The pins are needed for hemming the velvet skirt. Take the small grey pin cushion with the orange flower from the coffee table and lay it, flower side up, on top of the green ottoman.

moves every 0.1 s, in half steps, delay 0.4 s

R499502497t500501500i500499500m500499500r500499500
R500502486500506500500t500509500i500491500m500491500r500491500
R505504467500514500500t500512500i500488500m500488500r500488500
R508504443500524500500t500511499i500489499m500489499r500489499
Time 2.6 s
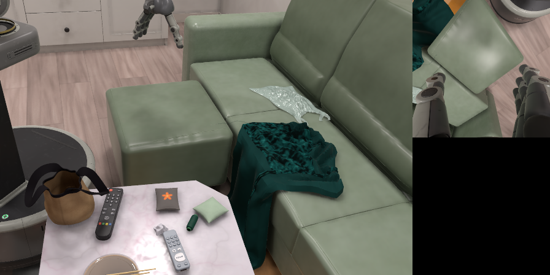C537 R465660617500600500410500543152t500408676i530590678m500590678r470590678e397531570

R511508424500532500500t500508499i500490499m500490499r500490499
R512508415500536500500t500507500i500489500m500489500r500489500
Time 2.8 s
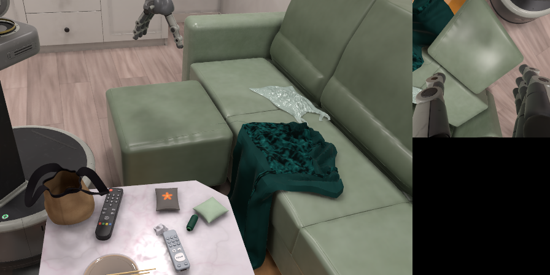C537 R465660617500600500410500543152t500408676i530589678m500589678r470589678e397532570

R512508415502536501500t500507500i500488500m500488500r500488500
R513508413500536500500t500507500i500488500m500488500r500488500
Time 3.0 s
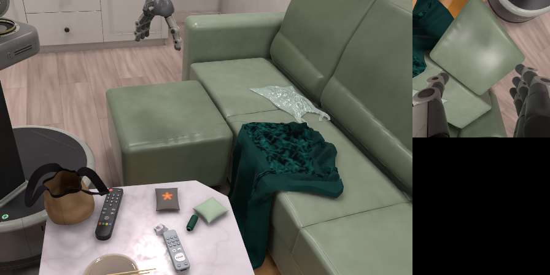C537 R465660613500600500413500550139t500417677i530580679m500580679r470580679e397531569

R513510413500536500500t500507499i500488500m500488500r500488500
R515510414500536500500t500508499i500488500m500488500r500488500
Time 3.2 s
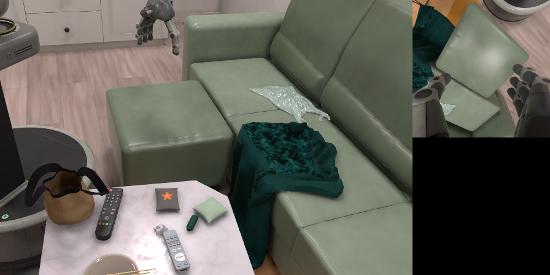C537 R467661604500600500421500561129t500421676i530574678m500574678r470574678e397530567

R513508413500536500500t500508499i500488500m500488500r500488500
R513508413500536500500t500509500i500495500m500495500r500495500
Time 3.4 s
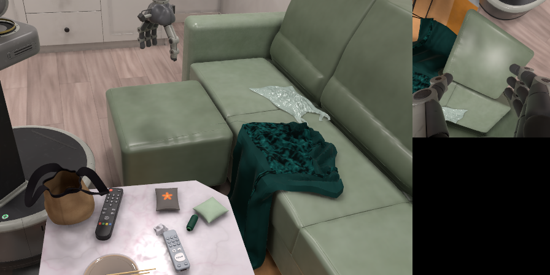C537 R468662594500600500430500571118t500425676i530567678m500567678r470567678e397529563

R512508415500536500500t500510500i500496500m500496500r500496500
R512510415500536500500t500511500i500498500m500498500r500498500
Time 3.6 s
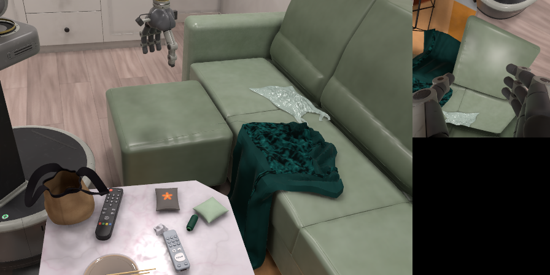C537 R470663585500600500441500581107t500429676i530560678m500560678r470560678e397528561

R513510413500536500500t500500501i500499500m500499500r500499500
R513510413500536500500t500507500i500494500m500494500r500494500
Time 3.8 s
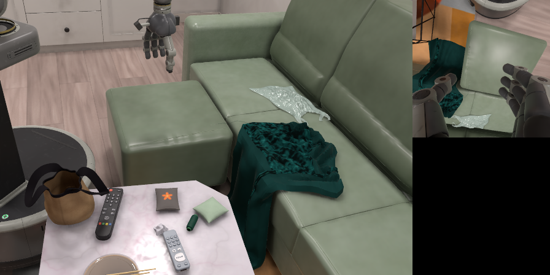C537 R471663576500600500453500588096t500434676i530553678m500553678r470553678e398528558

R512508415500538500500t500503500i500499500m500499500r500499500
R512508415500536500500
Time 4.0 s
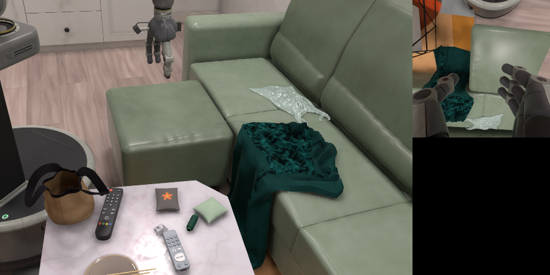C537 R473664566500600500466500594090t500439676i530552678m500552678r470552678e399528555

R511508412498536499500t500501500i500501500m500501500r500501500
R512510415498536499500t500509500i500496500m500496500r500496500
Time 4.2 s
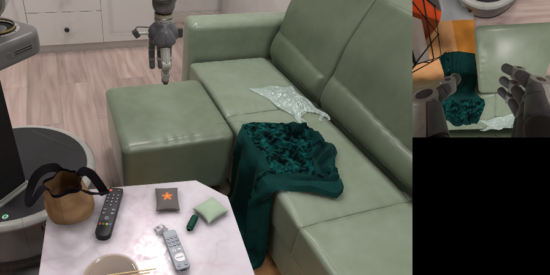C537 R474665557500600500479500598086t500441676i530551678m500551678r470551678e400529552

R512510415500536500500t500503500i500501500m500501500r500501500
R513510413500536500500t500506500i500498500m500498500r500498500
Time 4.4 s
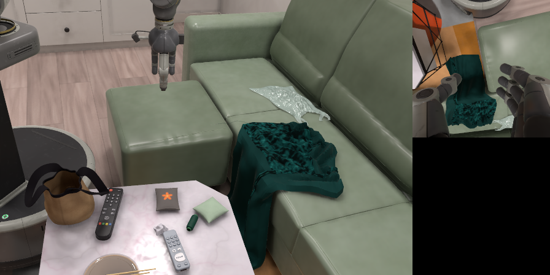C537 R476666548500600500494500600081t500444676i530548678m500548678r470548678e402529550

R513510413500536500500t500499500i500503500m500503500r500503500
R512510415500536500500i500502500m500502500r500502500
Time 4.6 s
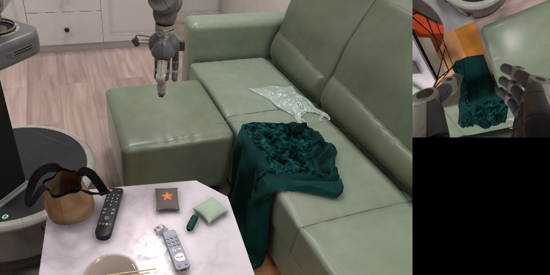C537 R477667538500600500508500600081t500445676i530549678m500549678r470549678e403530547

R512508415500536500500e526526493
R512508415500538500500e527526491
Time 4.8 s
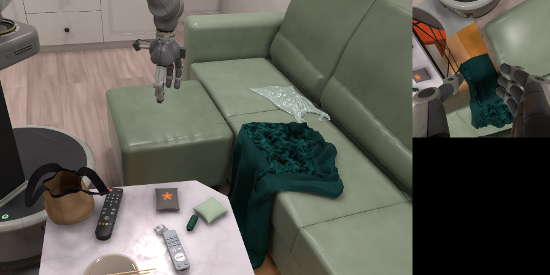C537 R479667528500600500522500598076t500449676i530548678m500548678r470548678e405532544

R514510416498536499500
R513510413498536499500
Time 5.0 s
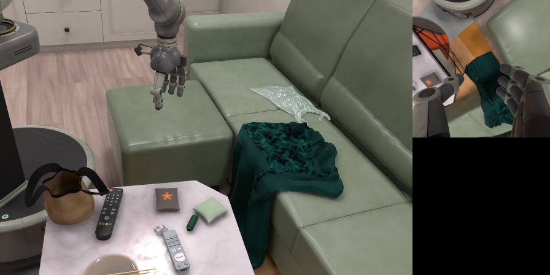C537 R480668519500600500536500593076t500449676i530549678m500549678r470549678e408534541

R512510415500536500500
R513510413500536500500
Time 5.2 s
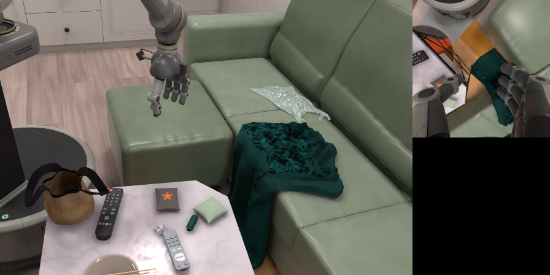C537 R481669510500600500549500587078t500449676i530550678m500550678r470550678e410536539

R513512413498536499500
R514514416499536497500
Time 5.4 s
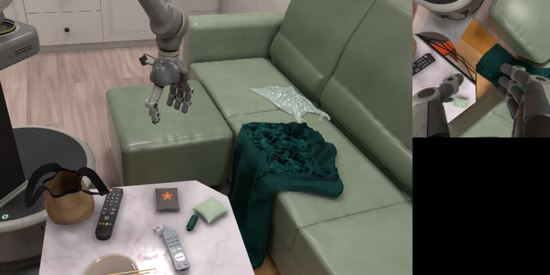C537 R483670500500600500561500580078t500448676i530550678m500550678r470550678e413539536

R512516415501538498500
R511520417500538500500
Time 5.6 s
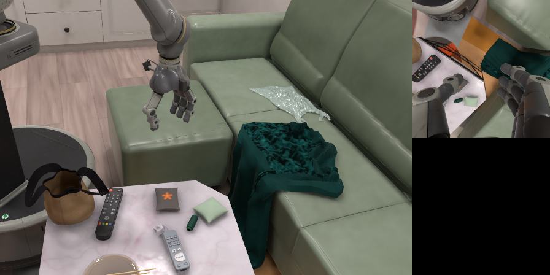C537 R484671491499600500571500570078t500448676i530550678m500550678r470550678e416542532

R512526419498536499500
R512534422498536499500
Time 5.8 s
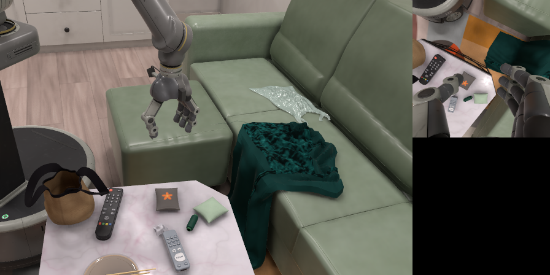C537 R486672482499600500581501559078t500448676i530550678m500550678r470550678e419546528

R510542421500536500500
R510544433501530498500
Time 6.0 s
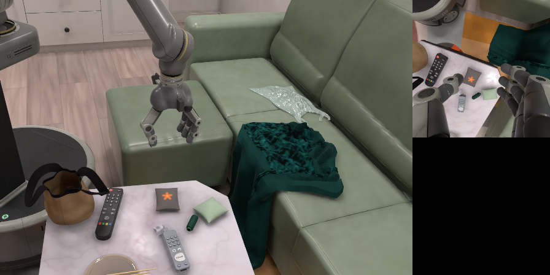C537 R487673472499600500588500547078t500448676i530550678m500550678r470550678e421551524

R508544451499518497500
R505536467498510499500
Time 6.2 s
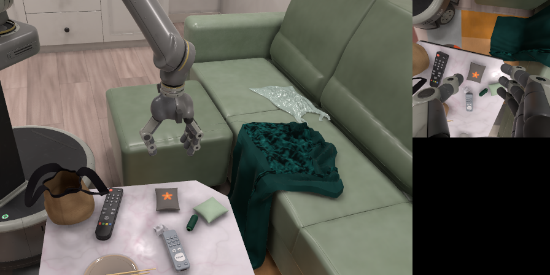C537 R489676464499600500594501534078t500448676i530550678m500550678r470550678e424557519

R503526481
R502514489499500497500
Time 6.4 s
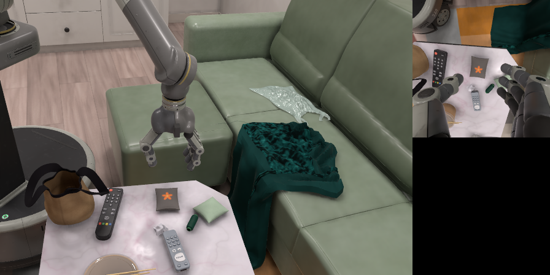C537 R490681455499600500598501521078t500448676i530550678m500550678r470550678e426564514

R500506496
hold
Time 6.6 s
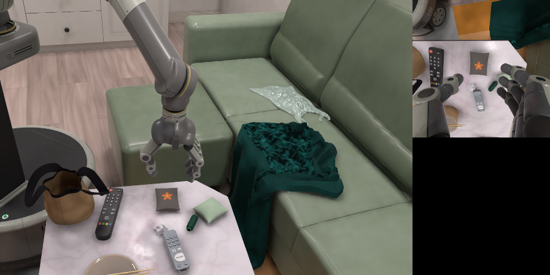C537 R491685451499600500599501515078t500448676i530550678m500550678r470550678e428570510

hold
hold
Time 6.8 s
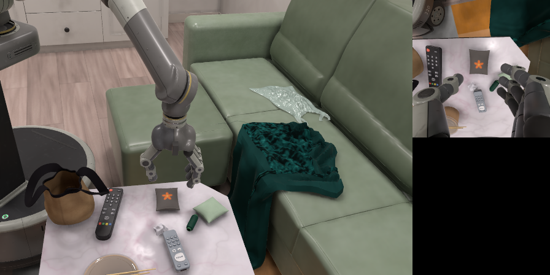C537 R491688449499600500599501514078t500448676i530550678m500550678r470550678e428573508

hold
R499504497
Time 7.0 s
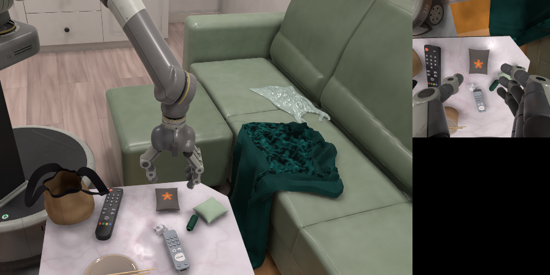C537 R491688449500600500599500514078t500448676i530550678m500550678r470550678e428573508

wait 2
R498508499
R493530503
R488554507
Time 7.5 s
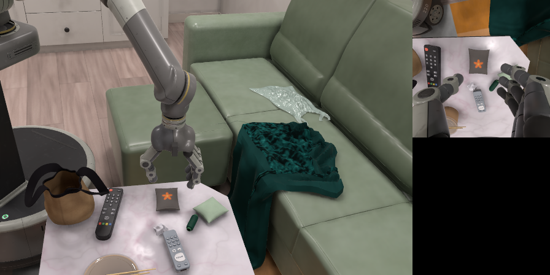C537 R491688449500600500599500514078t500448676i530550678m500550678r470550678e428573508

R487576509
R490584505e516540513
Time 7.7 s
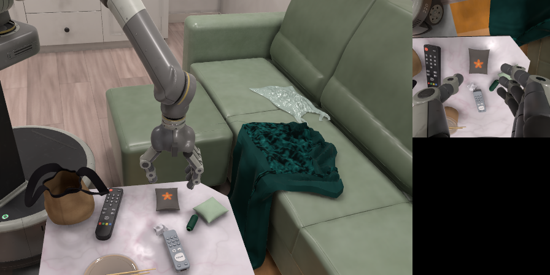C537 R491688449500600500599500514078t500448676i530550678m500550678r470550678e428573508

R493574503
R499556502
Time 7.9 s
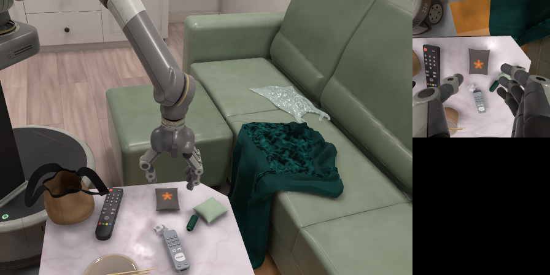C537 R490690449500600500599500514078t500448676i530550678m500550678r470550678e429574508

R499536497
R498522499
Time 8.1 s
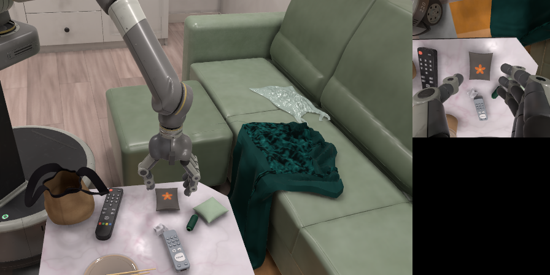C537 R489698450500600500599500514078t500448676i530550678m500550678r470550678e430577507

R500510500
hold
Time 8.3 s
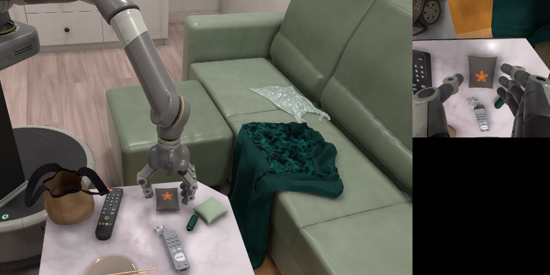C537 R488707451500600500599500514078t500448676i530550678m500550678r470550678e431583507

hold
R500506500t500508500i500492500m500492500r500492500
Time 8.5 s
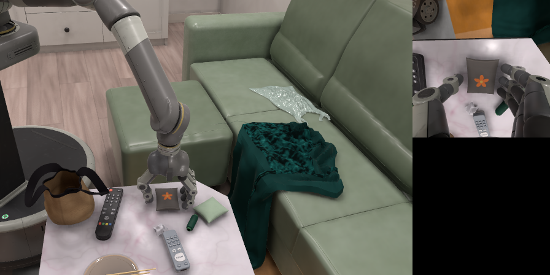C537 R488711451500600500599500514078t500448676i530550678m500550678r470550678e432586507

Rt500512500i500488500m500488500r500488500
Rt500512500i500488500m500488500r500488500
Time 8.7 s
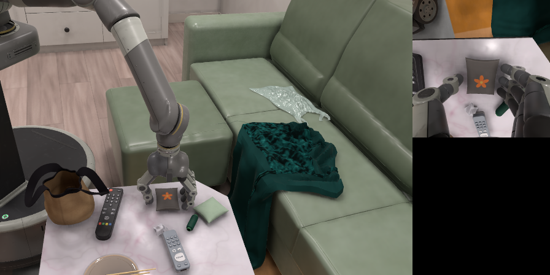C537 R488711450501600500599499514078t500448676i530549678m500549678r470549678e431585506

Rt500512500i500488500m500488500r500488500
Rt500502499i500499500m500499500r500499500
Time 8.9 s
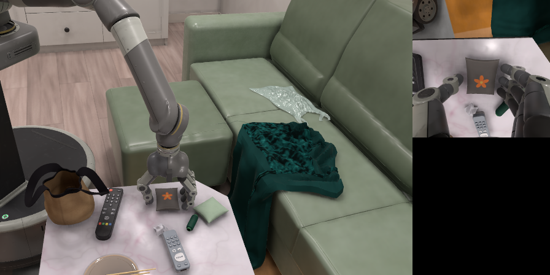C537 R488711450501600500599499514078t500448676i530549678m500549678r470549678e431585506

Rt500506499i500498500m500498500r500498500
Rt500509498i500496499m500497499r500497499
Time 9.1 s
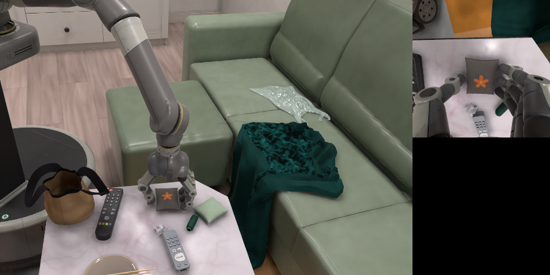C537 R488711450500600500599500514065t500454676i530542678m500542678r470542678e431585506

Rt500510499
Rt500508499r500496500
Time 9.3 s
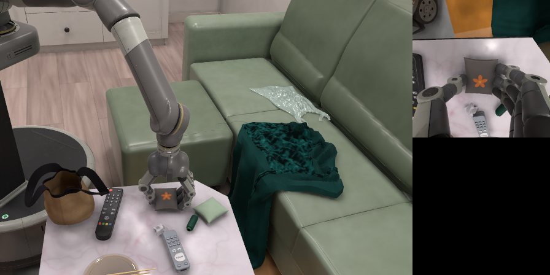C537 R488711450500600500599500514055t500458676i530537678m500537678r470537678e431586507

R498504499t500507499i500496500m500496500r500496500
Ri500496500m500496500r500496500
Rt500506499i500496500m500495500r500496500
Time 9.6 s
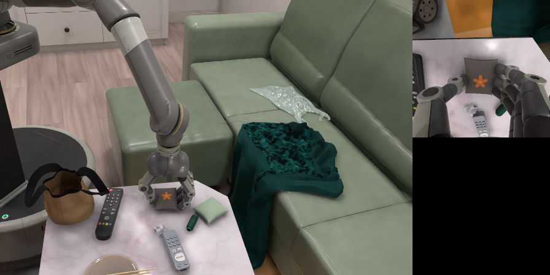C537 R488711450500600500599500514053t500460676i530537678m500536678r470536678e431586507

R498498499t500506499i500496500r500496500
R498488499t500506499i500496500m500495500r500496500
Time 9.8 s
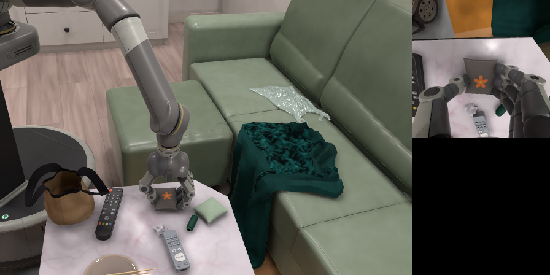C537 R488711450500600500599500514049t500463675i530535677m500535677r470535677e431586507

R499468502t500506499i500496500
R500450504t500506499i500496499m500495499r500496499
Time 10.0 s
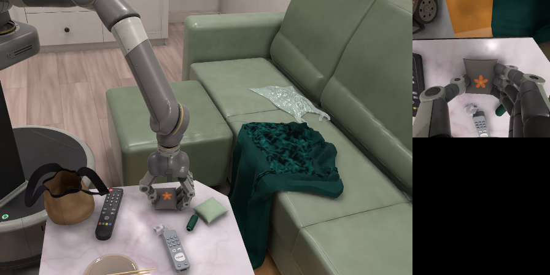C537 R488711450500600500599500514046t500465675i530534678m500534678r470534678e431586507

R501442510t500505499m500496499
R500444514t500503500i500497500
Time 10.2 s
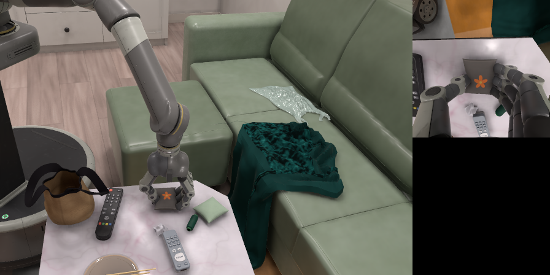C537 R488711450500600500599500514044t500466675i530533678m500533678r470533678e431585507

R499458516t500502500i500499500m500498500r500499500
R499476513t500501500
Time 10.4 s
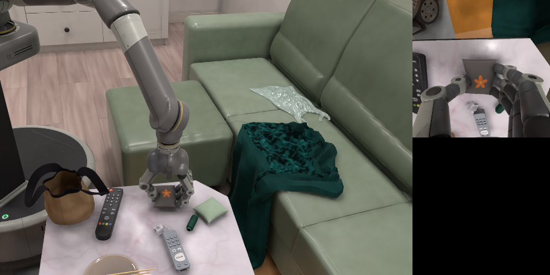C537 R488708451500600500599500514042t500467675i530532678m500532678r470532678e431582507

R497492508m500499500
R501498503t500501500i500499500
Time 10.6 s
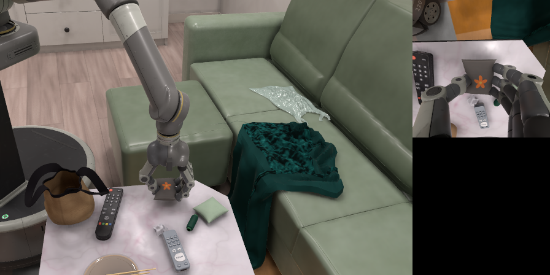C537 R488701452500600500599500514041t500467675i530531678m500531678r470531678e430577509

Rr500499500
Ri500499500
